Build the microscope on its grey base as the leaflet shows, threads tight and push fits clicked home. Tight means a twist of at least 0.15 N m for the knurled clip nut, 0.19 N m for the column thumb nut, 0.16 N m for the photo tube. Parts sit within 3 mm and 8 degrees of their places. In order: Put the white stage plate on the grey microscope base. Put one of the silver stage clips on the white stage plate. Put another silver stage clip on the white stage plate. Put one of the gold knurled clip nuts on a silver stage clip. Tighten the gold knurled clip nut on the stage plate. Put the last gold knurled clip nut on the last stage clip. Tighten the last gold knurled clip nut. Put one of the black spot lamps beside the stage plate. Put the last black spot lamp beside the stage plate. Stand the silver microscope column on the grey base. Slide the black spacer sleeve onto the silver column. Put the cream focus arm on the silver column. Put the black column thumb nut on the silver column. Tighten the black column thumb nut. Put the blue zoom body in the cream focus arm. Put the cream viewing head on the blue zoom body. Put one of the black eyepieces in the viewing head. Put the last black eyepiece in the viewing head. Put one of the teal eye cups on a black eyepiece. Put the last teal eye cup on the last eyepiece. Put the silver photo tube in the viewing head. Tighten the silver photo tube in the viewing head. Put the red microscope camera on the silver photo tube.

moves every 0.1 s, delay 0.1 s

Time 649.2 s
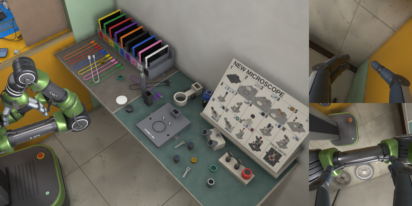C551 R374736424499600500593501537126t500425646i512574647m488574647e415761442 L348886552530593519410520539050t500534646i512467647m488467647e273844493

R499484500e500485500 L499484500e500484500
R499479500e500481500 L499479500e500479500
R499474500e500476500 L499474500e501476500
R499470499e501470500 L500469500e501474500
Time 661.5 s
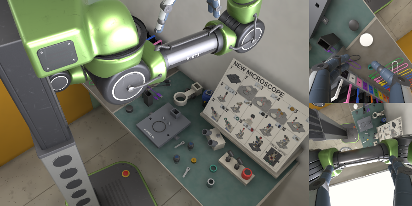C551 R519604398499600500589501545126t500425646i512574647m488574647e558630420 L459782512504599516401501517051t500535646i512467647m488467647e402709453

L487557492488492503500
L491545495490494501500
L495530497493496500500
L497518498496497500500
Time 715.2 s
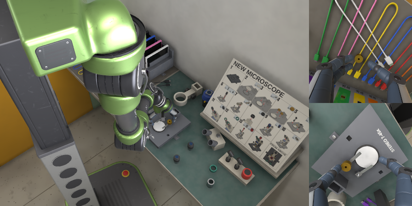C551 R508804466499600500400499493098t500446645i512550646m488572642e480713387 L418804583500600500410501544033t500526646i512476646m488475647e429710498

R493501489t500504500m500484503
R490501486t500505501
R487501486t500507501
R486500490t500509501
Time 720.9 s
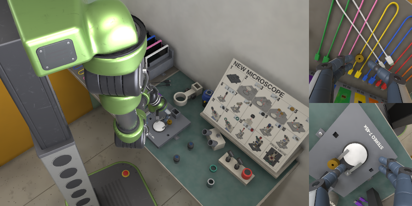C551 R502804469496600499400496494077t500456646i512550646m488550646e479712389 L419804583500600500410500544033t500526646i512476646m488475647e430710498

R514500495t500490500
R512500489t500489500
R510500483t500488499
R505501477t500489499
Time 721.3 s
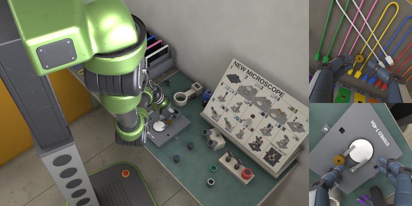C551 R505804470496600500400496492080t500453646i512550646m488550646e480712390 L419804583500600500410500544033t500526646i512476646m488475647e429710498

R500502476
R494501480t500501500
R491501485t500504500
R488500491t500506501
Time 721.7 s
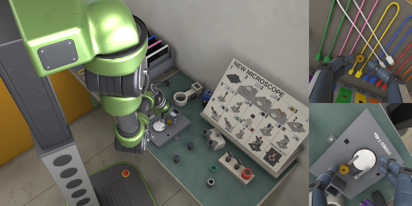C551 R506804463496600500400496493092t500441645i512550646m488550646e479713383 L419804583500600500410500544033t500526646i512476646m488475647e430710498

R487500496t500507501
R487500503t500508501
R489499508t500506500
R492499513t500506500
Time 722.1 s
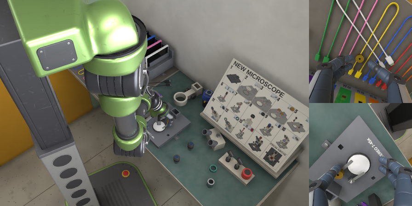C551 R503804461497600499400497494088t500446645i512550646m488550646e479714382 L419804583500600500410500544033t500526646i512476646m488475647e430710498

R496498517
R501499519
R506499517t500498500
R510499512t500496500
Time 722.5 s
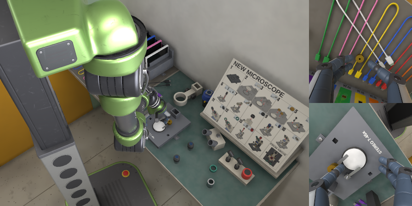C551 R500804466496600499400496494079t500454645i512550646m488550646e479713387 L419804583500600500410500544033t500526646i512476646m488475647e430710498

R513499507t500495500
R514499501t500492500
R514500495t500491500
R512500489t500489500
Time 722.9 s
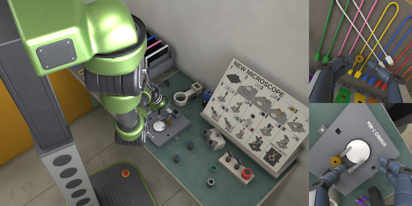C551 R504804470496600500400496493077t500456646i512550646m488550646e480712391 L419804583500600500410500544033t500526646i512476646m488475647e430710498

R511500484t500489499
R509501483t500489499
R506502485
Rt500500501
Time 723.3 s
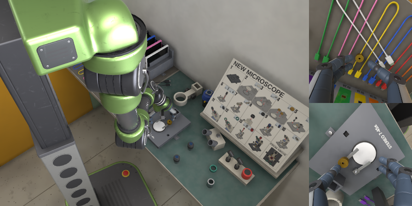C551 R507804468496600500400496492090t500443645i512550646m488550646e480713388 L419804583500600500410500544033t500526646i512476646m488475647e430710498

R501500497t500503500
Rt500505500
Rt500505500
Rt500505500
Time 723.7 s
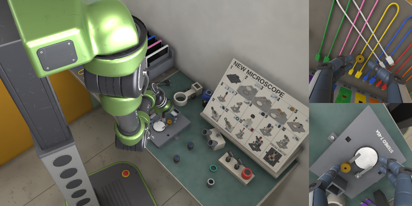C551 R508804466496600499400496493089t500444645i512550646m488550646e480713387 L419804583500600500410500544033t500526646i512476646m488475647e430710498

Rt500502500i500498500m500498500
R502499499501500498500i500490500m500489500
R504498500501500497500i500488500m500488500
R506498500500499496500i500488500m500488500
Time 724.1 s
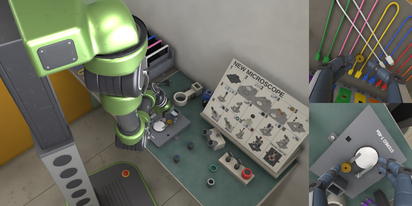C551 R509804466497600499400497494085t500445645i512547646m488547646e480713387 L419804583500600500410500544033t500526646i512476646m488475647e430710498

R506498499500499498500i500488500m500488500
R505498499500499499500i500488500m500488500
R505498499i500488500m500488500
R505499499500499500500i500488500m500488500
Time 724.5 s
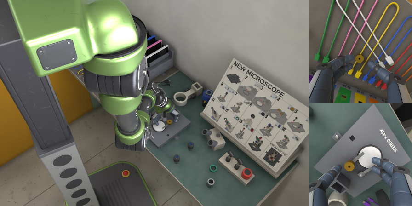C551 R511804466500600500400500493067t500446645i512531647m488530647e480713387 L419804583500600500410500544033t500526646i512476646m488475647e430710498

R505499499t500507501i500499500m500499500
R504499499500498500500t500502500i500499500m500499500
R504499499t500509500i500497500m500497500
R504499499t500512500i500495500
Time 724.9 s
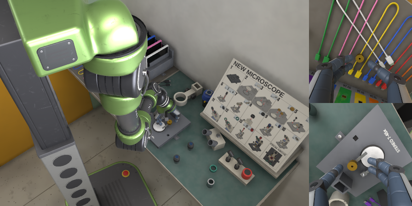C551 R512803466500600499400500491058t500450645i512525647m488525647e481713387 L419804583500600500410500544033t500526646i512476646m488475647e430710498

R505500499501499500500t500512500
R505500499500498500500t500512500
R504500499t500512500
R504499499t500512500
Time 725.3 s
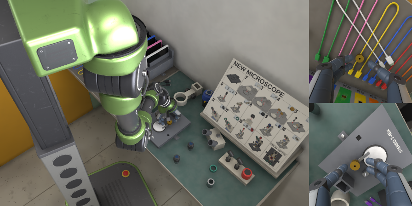C551 R514804466500600500401499489039t500465645i512521647m488521647e481713387 L419804583500600500410500544033t500526646i512476646m488475647e430710498

R504500500501499499500t500512500
R504500500t500504499i500494499m500494499
R504501499500499500500
R504501499500499500500t500503499i500492499m500492499
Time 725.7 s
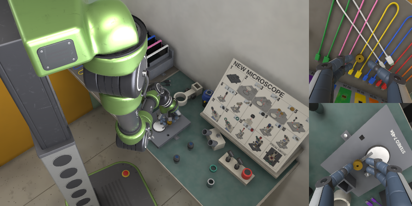C551 R516804466500600500401500488027t500475646i512519646m488520646e481713387 L419804583500600500410500544033t500526646i512476646m488475647e430710498

R504501500t500503499i500499499m500499499
R503501500t500500501i500506501m500505501
R502500499t500502501
hold
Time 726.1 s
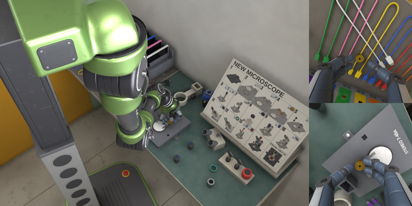C551 R517804467500600500401500487024t500476645i512517646m488517646e482713388 L419804583500600500410500544033t500526646i512476646m488475647e430710498

hold
Rm500501500
hold
R499500499500501500500t500505500i500495500m500495500
R500501499500503500500m500495500
R500501499500510500500t500502500i500495500m500495500
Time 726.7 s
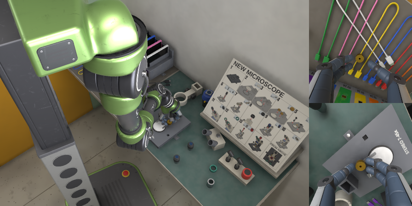C551 R517804466500600500401500488023t500480646i512520647m488519647e482713388 L419804583500600500410500544033t500526646i512476646m488475647e430710498

R499501499500525500500t500503499i500498499m500499499
R499501498500541500500t500510496i500494497m500493497
R499500498500554500500t500513495i500493497m500491496
R499499498500562500500t500508497i500497499m500494498
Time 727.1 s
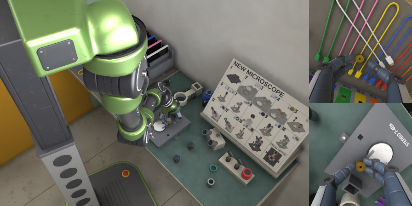C551 R517805467500600500401500512016t500482645i512514646m488516646e483712393 L419804583500600500410500544033t500526646i512476646m488475647e430710498

R499499498500565500500t500509497i500496499m500493498
R499499498500566500500t500511496i500495498m500491497
R499499497499566501500t500512495i500494497m500490496
R498499497499567501500i500494498
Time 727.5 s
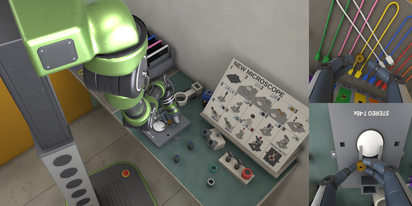C551 R517805466500600501436499576015t500483645i512513645m488516646e487707406 L419804583500600500410500544033t500526646i512476646m488475647e430710498

R498499498499567501500t500511496
R498498498499567500500t500510496
R498498498499566500500t500511496i500492497m500488496
R498499498500566501500t500510496i500493497m500489496
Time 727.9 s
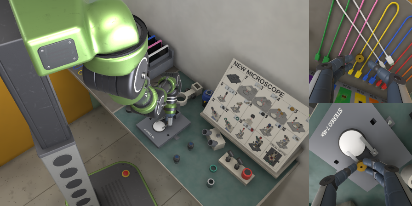C551 R517805466500600501509499600014t500484644i512514645m488517646e494702415 L419804583500600500410500544033t500526646i512476646m488475647e430710498

R498499498500567501500t500512495i500491496m500487495
R499499498500567501500t500513495i500489496m500485495
R499499498500567501500t500514494i500488495m500484494
R499499498501567500500
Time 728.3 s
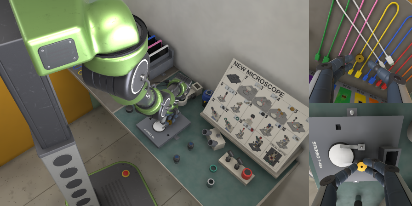C551 R516805467500600500577500564013t500485644i512514645m488517646e498703412 L419804583500600500410500544033t500526646i512476646m488475647e430710498

R499499498501567500500m500485494
R499499498501567500500
R499499498501567501500
R499498498501567500500
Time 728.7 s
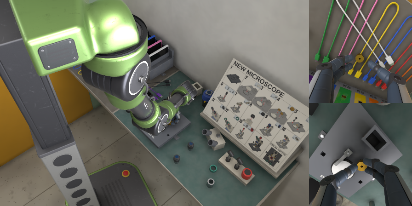C551 R516805467501600500600499490013t500485644i512514645m488516646e495708400 L419804583500600500410500544033t500526646i512476646m488475647e429710498

R499498498501567500500
R499498498501561500500
R498498498501541500500
R498498497
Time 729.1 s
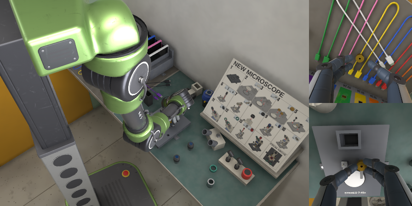C551 R517805467500600499564499424013t500485644i512514645m488516646e487712387 L419804583500600500410500544033t500526646i512476646m488475647e430710498

R498498497501507499500
hold
hold
R498497497500497499500t500512495m500488495
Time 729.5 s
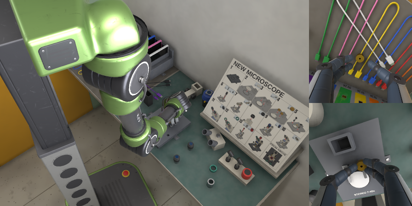C551 R517805467499600500549500413013t500485644i512514645m488515646e486713384 L419804583500600500410500544033t500526646i512476646m488475647e430710498

R498495497500491499500t500506498i500495498m500494498
R497494497500476499500t500499500i500501500m500501500
R497494497500459499500t500499500i500502500m500502500
R498496497500443499500t500497500i500502500m500504500
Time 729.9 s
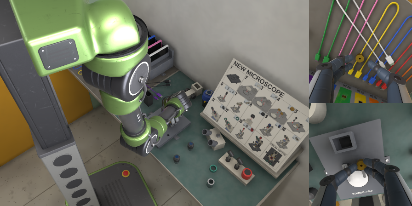C551 R516804467500600500558500418014t500484644i512516646m488515646e486713385 L419804583500600500410500544033t500526646i512476646m488475647e430710498

R500497499500434500500
R501497500500429500500
R501498499500427500500
R500499499500427501500
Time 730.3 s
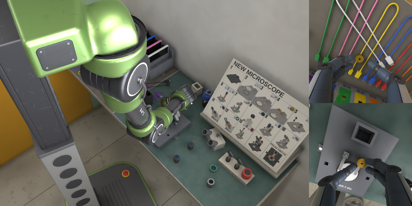C551 R516803466501600500597499476020t500481644i512518646m488519646e492710395 L419804583500600500410500544033t500526646i512476646m488475647e430710498

R500498498499427501500t500498500i500501500m500501500
R500498498499428500500t500498501i500502501m500501501
R500498498499428500500t500498501m500501501
R500498498499428500500t500498501m500501501
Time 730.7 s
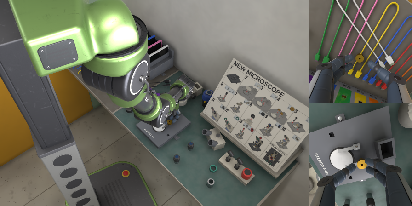C551 R516803466500600501581499558022t500480645i512519646m488520646e497704409 L419804583500600500410500544033t500526646i512476646m488475647e430710498

R500499498499428500500i500501500
R500499499499428500500i500501500
R500499499500427499500
R500500499500427499500
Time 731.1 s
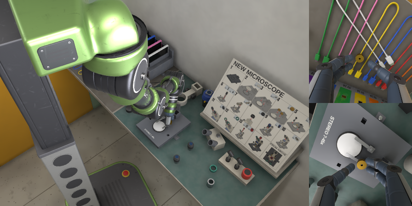C551 R517803466499600501509499600025t500478645i512520647m488521647e493703413 L419804583500600500410500544033t500526646i512476646m488475647e430710498

R501501498500428499500
R501502499499428499500
R501503499499432499500
R500502499500451499500
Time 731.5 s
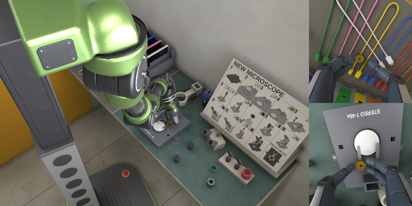C551 R517804466499600500424499565025t500478645i512521647m488521647e485709402 L419804583500600500410500544033t500526646i512476646m488475647e430710498

R500501498500474499500
hold
hold
hold
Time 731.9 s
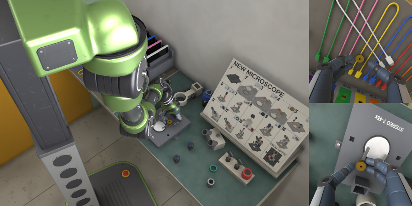C551 R517804466500600499407500537025t500478645i512521647m488521647e484710397 L419804583500600500410500544033t500526646i512476646m488475647e430710498

hold
R499500499501503500500t500505500i500495500m500494500
R499501499501508500500
R499501499500523500500t500505500i500495500m500494500
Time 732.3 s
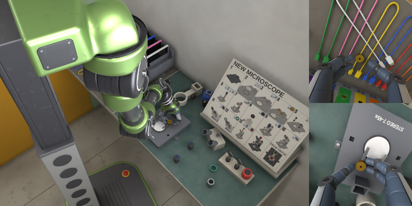C551 R517804466500600500408500538021t500480646i512519647m488518647e484710397 L419804583500600500410500544033t500526646i512476646m488475647e430710498

R499500498500539500500t500503499i500498499m500497499
R499500498500554500500t500509496i500495498m500493497
R499500498500562501500t500515493i500491496m500489495
R499499498500566501500t500516493i500490496m500487495
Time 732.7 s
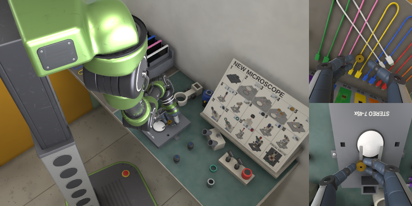C551 R517805466500600501435500576015t500483645i512514646m488516647e486708404 L419804583500600500410500544033t500526646i512476646m488475647e430710498

R498498498499568501500t500516493i500490496m500486494
R498498498499569500500t500513495i500492497m500487495
R498498498499569501500t500510496i500495498m500490496
R499498498500569501500
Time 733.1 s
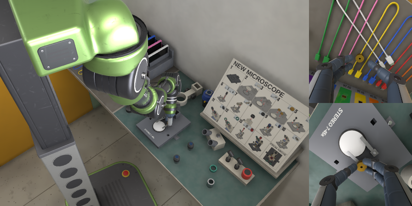C551 R517805466500600501509499600014t500484644i512513645m488516646e493702414 L419804583500600500410500544033t500526646i512476646m488475647e430710498

R499498498500569501500i500493498m500488496
R499498498500569501500t500512495i500491497m500486495
R499499498500568501500t500514494i500489496m500485494
R499499498500568501500m500484494
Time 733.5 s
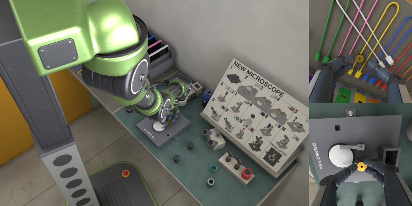C551 R516805467500600500585500553013t500485644i512514646m488517647e497704410 L419804583500600500410500544033t500526646i512476646m488475647e429710498

R499498498500565501500i500488495
R499498498500547501500
hold
R499499497500509500500
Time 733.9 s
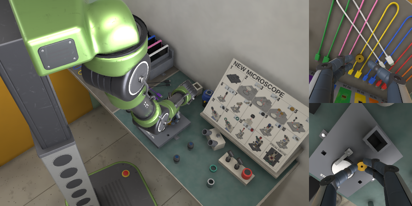C551 R516805467499600500600501497013t500485644i512514646m488517647e496708401 L419804583500600500410500544033t500526646i512476646m488475647e430710498

hold
hold
hold
R499499498500500500500
hold
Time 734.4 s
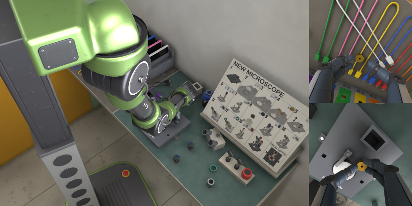C551 R516805467499600500600501495013t500485644i512514646m488517647e495708401 L419804583500600500410500544033t500526646i512476646m488475647e430710498

hold
R499499498
Rt500508497i500493497m500490496
Rt500501500i500499500m500498500
Rt500499500i500501500m500501500
Rt500498500i500502500m500502500
hold
R500500498
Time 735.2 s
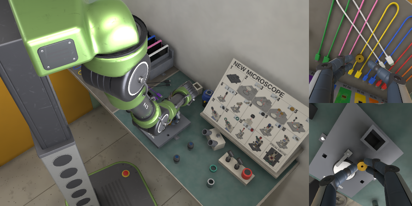C551 R516805467498600499600502494018t500483644i512517646m488520647e496707401 L419804583500600500410500544033t500526646i512476646m488475647e430710498

hold
R500501497
R499501496501500499500
R499501496
hold
R499500497500500499500
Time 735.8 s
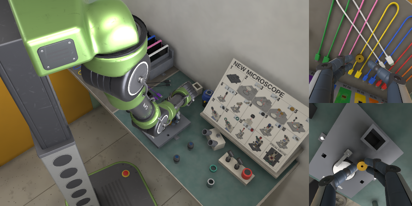C551 R516805467499600500600501495019t500483644i512517646m488520647e495708400 L419804583500600500410500544033t500526646i512476646m488475647e430710498

hold
hold
Rt500499502i500501501m500497500
Rt500501502m500494500
Rt500503501
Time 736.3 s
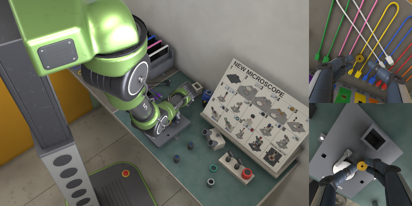C551 R516805467500600500600500495019t500482644i512518646m488519647e495708400 L419804583500600500410500544033t500526646i512476646m488475647e430710498

Rt500501500i500498500m500498499
Rt500507497i500492498m500493497
Rt500516492i500485494m500486494
Rt500522488i500479492m500481492
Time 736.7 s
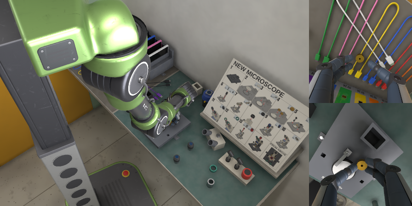C551 R516805467500600500600500494014t500485645i512518647m488516646e495708400 L419804583500600500410500544033t500526646i512476646m488475647e430710498

R499499499500504500500i500480492
R500499499500510500500t500521489i500479491m500481492
R500499499500517500500t500520490
R500499499500522500500
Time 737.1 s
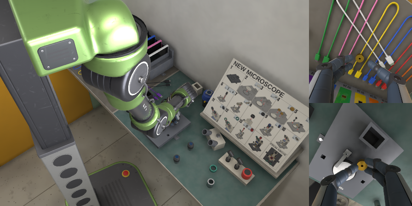C551 R516805467500600500599500488013t500486644i512518646m488515646e495708399 L419804583500600500410500544033t500526646i512476646m488475647e430710498

R500499499501525500500i500479492
R500499499501526500500
R500499499501521500500
hold
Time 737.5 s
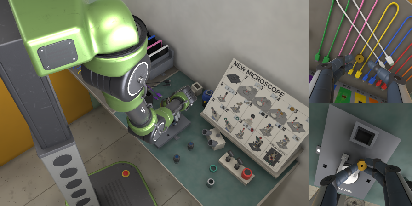C551 R516805467500600500592500461013t500486644i512518646m488515646e492710395 L419804583500600500410500544033t500526646i512476646m488475647e430710498

hold
hold
hold
R500499499500509500500
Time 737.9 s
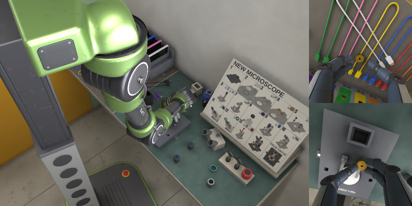C551 R516805467500600500589500455013t500486644i512518646m488515646e491711393 L419804583500600500410500544033t500526646i512476646m488475647e430710498

R500499499500517500500
R500499499500527500500
R500499499501532500500
R501498500501525500500t500521490i500478491m500489495
